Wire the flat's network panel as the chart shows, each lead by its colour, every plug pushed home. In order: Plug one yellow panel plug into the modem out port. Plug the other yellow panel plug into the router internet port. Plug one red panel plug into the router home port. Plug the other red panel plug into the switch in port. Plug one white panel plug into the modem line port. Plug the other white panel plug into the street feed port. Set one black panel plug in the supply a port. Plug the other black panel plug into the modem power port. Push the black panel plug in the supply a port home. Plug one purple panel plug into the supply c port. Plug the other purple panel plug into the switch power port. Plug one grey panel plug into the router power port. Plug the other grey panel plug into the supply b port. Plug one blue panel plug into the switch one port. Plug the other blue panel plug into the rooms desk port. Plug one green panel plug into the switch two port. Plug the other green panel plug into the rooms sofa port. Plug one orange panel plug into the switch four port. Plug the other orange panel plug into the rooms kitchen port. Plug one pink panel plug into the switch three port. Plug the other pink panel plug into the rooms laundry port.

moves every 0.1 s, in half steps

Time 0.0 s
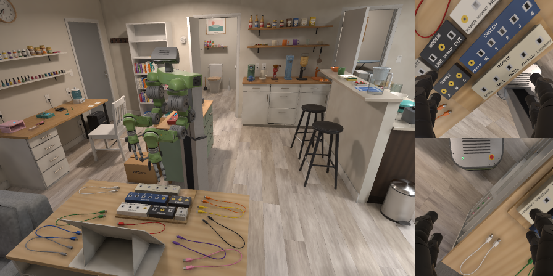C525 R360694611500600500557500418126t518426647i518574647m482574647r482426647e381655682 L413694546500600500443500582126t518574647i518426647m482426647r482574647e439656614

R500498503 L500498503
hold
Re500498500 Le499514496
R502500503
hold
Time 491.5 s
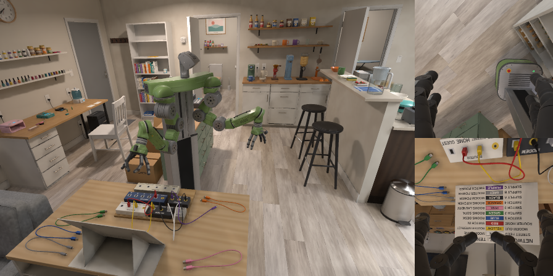C525 R391670517473574438595509469126t518416642i518583643m482518646r482482647e423680604 L582698641500600500421500439126t518574647i518426647m482426647r482574647e514663664

R597466423455530523500
R602476422462526515500
R606490424467522509500
R609500429472518503500
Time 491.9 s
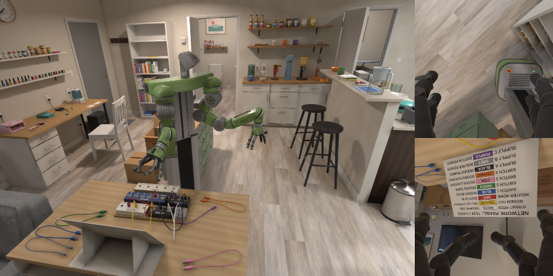C525 R412666501455553428587507450126t518416642i518583643m482518646r482482647e426687600 L582698641500600500421500439126t518574647i518426647m482426647r482574647e514663664

R613510438482514496500
R616518449489512488500
R617530461498508480500
R615538472506506471500e546484447
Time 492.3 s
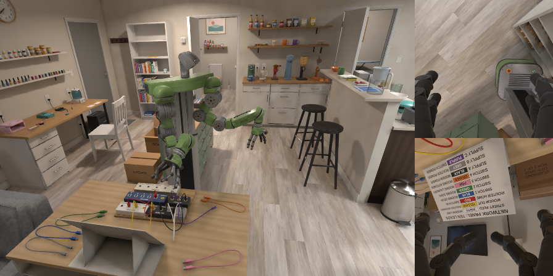C525 R436670491454554429582496443126t518416642i518583643m482518646r482482647e434685589 L583698641500600500421500439126t518574647i518426647m482426647r482574647e514663664

R612546484518504463500e544480449
R610552495527502456500
R602560508538500450500
R592564518546498445500
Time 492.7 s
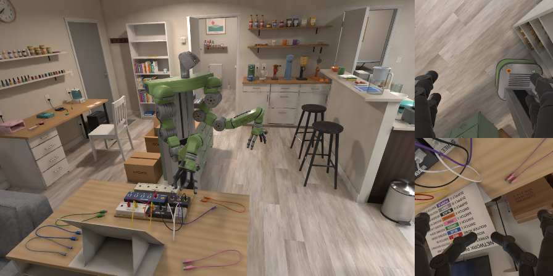C525 R460683491473578444577483439126t518416642i518583643m482518646r482482647e442680580 L583699641500600500421500439126t518574647i518426647m482426647r482574647e514663664

R579562525551498444500
R568560530552498443500
R553558533555498443500
R543556533556498445500
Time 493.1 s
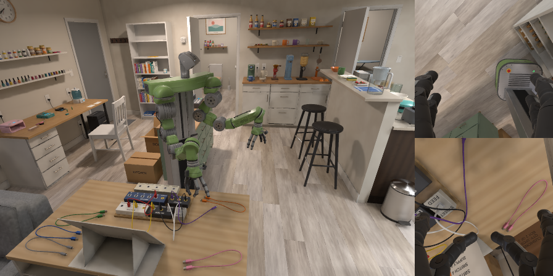C525 R474696498507597478570479432126t518416642i518583643m482518646r482482647e441672574 L583698641500600500421500439126t518574647i518426647m482426647r482574647e514663664

R536556533558498446500
R532554534558498446500
R525552531559498448500
R521552529559498448500
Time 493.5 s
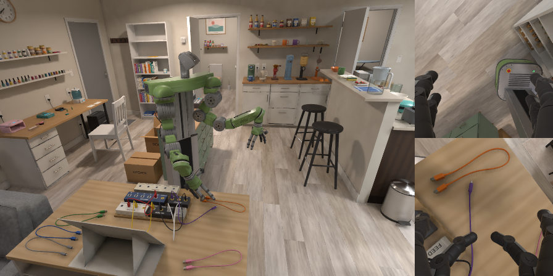C525 R482707506540590517565486425126t518416642i518583643m482518646r482482647e437668568 L583698641500600500421500439126t518574647i518426647m482426647r482574647e514663664

R515552528560500450500e478498452
R513552528560500450500e482502447
R511552526556500455500e485504444 Le502498499
R511552526548502463500
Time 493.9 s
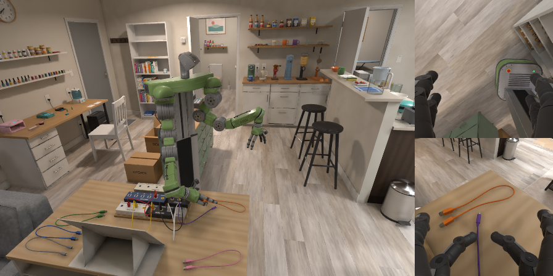C525 R486717512564559549562498422126t518416642i518583643m482518646r482482647e433667557 L582699641500600500421500439126t518574647i518426647m482426647r482574647e514663664

R512552531528502477500
R512550533
R508542529
R504530519498500501500
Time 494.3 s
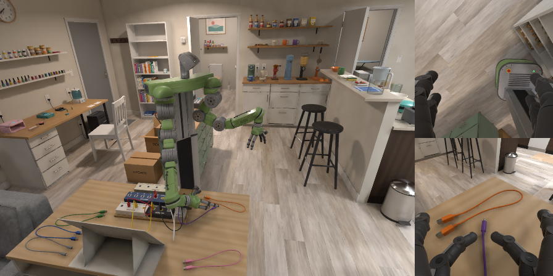C525 R489727517568550553561500421126t518416642i518583643m482518646r482482647e433671556 L582698641500600500421500439126t518574647i518426647m482426647r482574647e514663664

R501516509
hold
R500500500
hold
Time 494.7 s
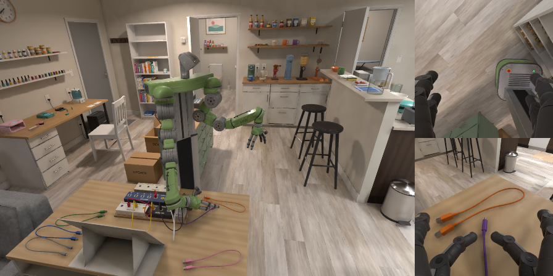C525 R489728518568550553562500421126t518416642i518583643m482518646r482482647e433672557 L582698641500600500421500439126t518574647i518426647m482426647r482574647e514663664

hold
hold
R498498504
hold
hold
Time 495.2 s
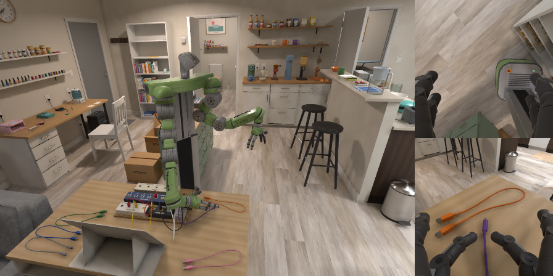C525 R489728518568550553562500421126t518416642i518583643m482518646r482482647e433673557 L582698641500600500421500439126t518574647i518426647m482426647r482574647e514663664

hold
R506508508500504500500e502494503
R516520516500508500500
R527534525500510500500
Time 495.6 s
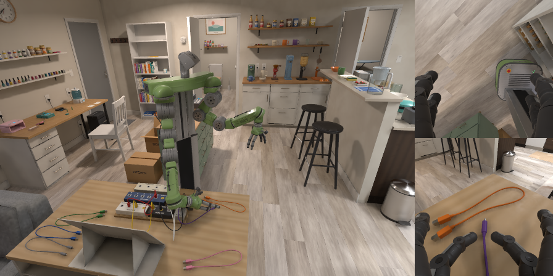C525 R491731520570550551559500419126t518416642i518583643m482518646r482482647e433672558 L582698641500600500421500439126t518574647i518426647m482426647r482574647e514663664

R531542529500512500500
R522542521500510500500
R509538509
R501530502
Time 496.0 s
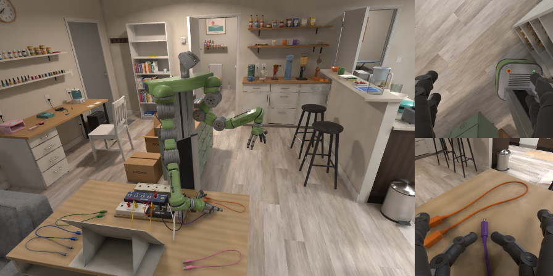C525 R495740523572550548555501416126t518416642i518583643m482518646r482482647e434677562 L583698641500600500421500439126t518574647i518426647m482426647r482574647e514663664

R498524501
R498512501
hold
Rm500501501r500502500
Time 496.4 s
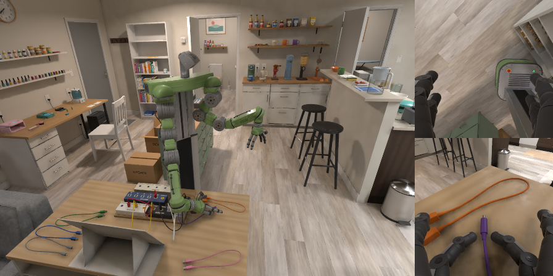C525 R495742523573550547554500416126t518416642i518583643m482518646r482481647e434677561 L582698641500600500421500439126t518574647i518426647m482426647r482574647e514663664

Rr500503500
Rr500504500
Rm500491501r500511499
Rm500482497r500520496
Rr500520494
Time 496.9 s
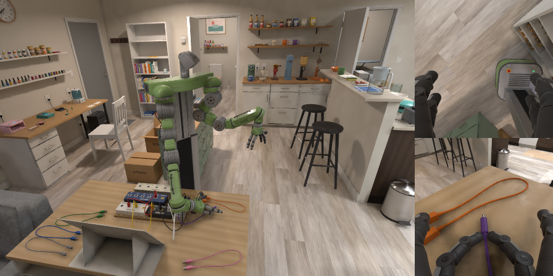C525 R495742522573550547554500416126t518416642i518583643m482511647r482493646e434677561 L582698641500600500421500439126t518574647i518426647m482426647r482574647e514663664

Rr500511496
Rr500511495
Rr500513493
Rr500515491
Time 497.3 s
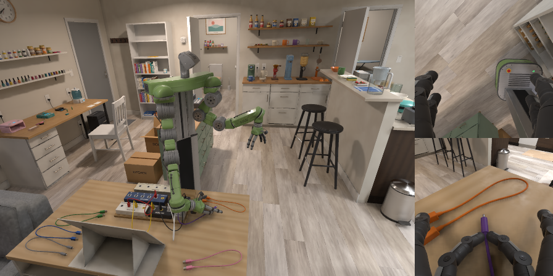C525 R495742522573550547554500416126t518416642i518583643m482511648r482494645e434677561 L582698641500600500421500439126t518574647i518426647m482426647r482574647e514663664

Rr500516490
Rr500516489
Rr500515490
Rr500514492
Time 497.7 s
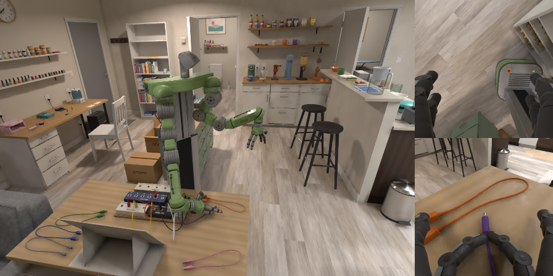C525 R495741522573550547554500416126t518416642i518583643m482511648r482497642e434677561 L582698641500600500421500439126t518574647i518426647m482426647r482574647e514663664

Rr500513495
Rr500512497
Rm500497500r500497502
Rm500500499r500482503
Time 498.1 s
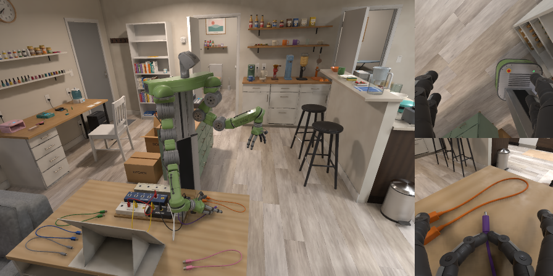C525 R495741522573550547554500416126t518416642i518583643m482511648r482496644e434677561 L582698641500600500421500439126t518574647i518426647m482426647r482574647e514663664

Rm500503499r500484501
Rm500507499r500484500
Rm500510501r500493501
Rm500512503r500500501
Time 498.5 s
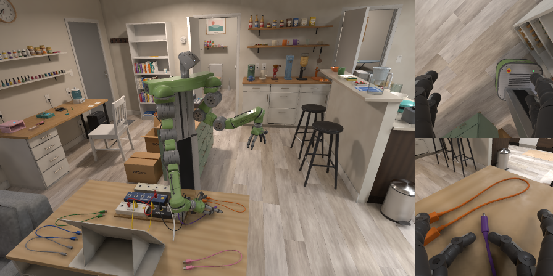C525 R495742523573550547554500416126t518416642i518583643m482514646r482479646e434678561 L583698641500600500421500439126t518574647i518426647m482426647r482574647e514663664

Rm500513505r500504501
Rm500511505r500507500
Rm500508505
Rm500506504r500502500
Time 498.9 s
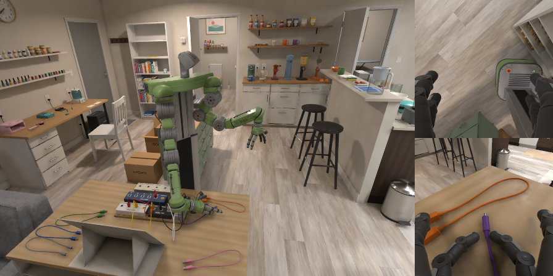C525 R495741523573550547554500416126t518417643i518583643m482515649r482486646e434677561 L582698641500600500421500439126t518574647i518426647m482426647r482574647e514663664

Rm500506504r500499500
Rm500506503r500498500
Rm500507502
Rm500508501
R502504503m500509499
R503502500m500509499
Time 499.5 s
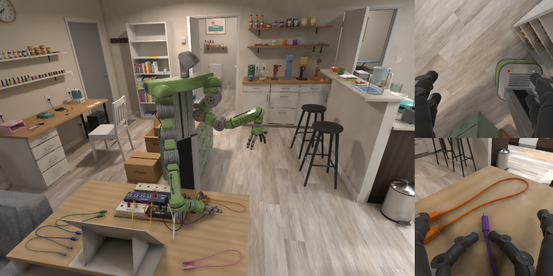C525 R495741523573550547554500416126t518416642i518583643m482514648r482484646e434677561 L582698641500600500421500439126t518574647i518426647m482426647r482574647e514663664

R503500500m500509499
hold
Rm500502502
Rm500496504
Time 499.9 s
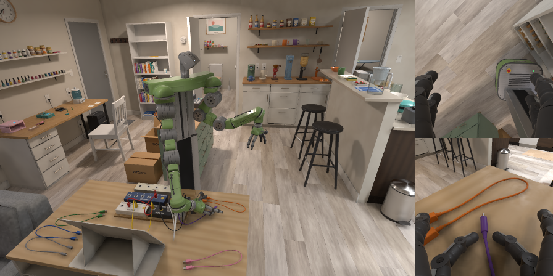C525 R495742522572550547554500416126t518417643i518583643m482520647r482484646e435677561 L583698641500600500421500439126t518574647i518426647m482426647r482574647e514663664

Rm500488502
R501502504m500487501
R503504505m500484498
Rm500488496
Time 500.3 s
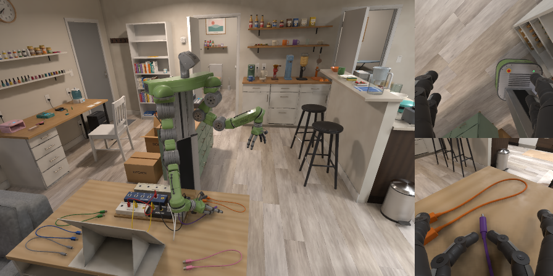C525 R496741522573550547554500416126t518417643i518583643m482510650r482484646e435677561 L582698641500600500421500439126t518574647i518426647m482426647r482574647e514663664

Rm500495495
Rm500509498
Rm500513499
R498500504m500514499
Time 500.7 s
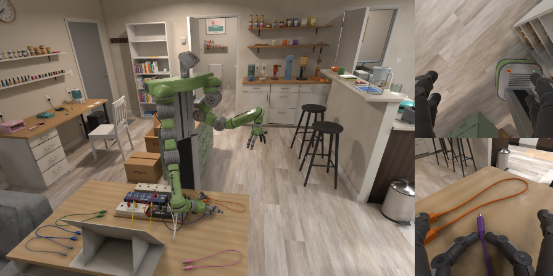C525 R496742522573550547554500416126t518416642i518583643m482511646r482484646e435677561 L583698641500600500421500439126t518574647i518426647m482426647r482574647e514663664

Rm500510500r500507501
Rm500502502r500512501
Rm500493502
Rm500490501
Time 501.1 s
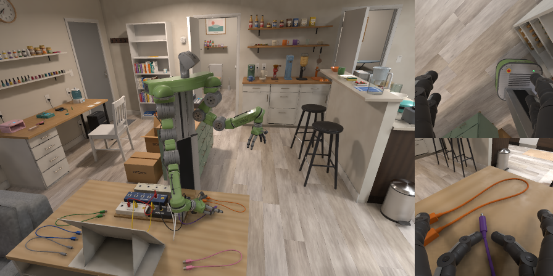C525 R496741523572550547554501416126t518417643i518583643m482517647r482491648e435677561 L582698641500600500421500439126t518574647i518426647m482426647r482574647e514663664

hold
Rm500488498
Rm500485496r500504499
Rm500482494
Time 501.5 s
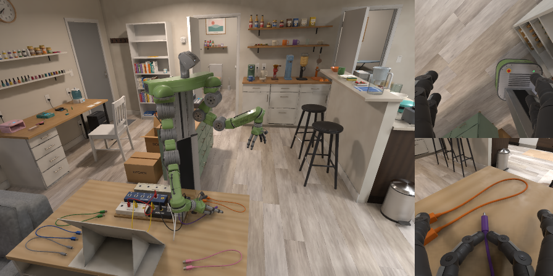C525 R496741522573550547554500416126t518416642i518583643m482510648r482493648e435677561 L583698641500600500421500439126t518574647i518426647m482426647r482574647e514663664

Rm500481493
Rm500481491
Rm500483490
Rm500487492
